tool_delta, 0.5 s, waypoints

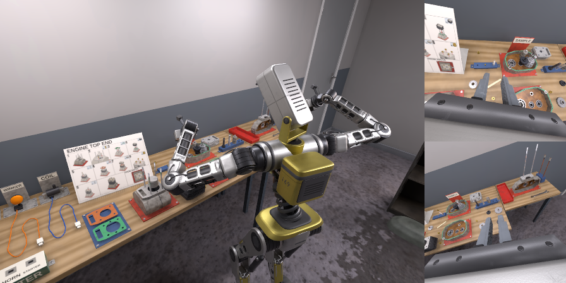R 530 445 1298, -46 57 68, 83 1 56, 14. L -152 599 1133, -30 69 65, 91 0 42, 26. Base. Camera 893, 2 47 88, 100 -4 0

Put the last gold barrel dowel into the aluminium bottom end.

R500500500 L450463684500500500500 B500500500
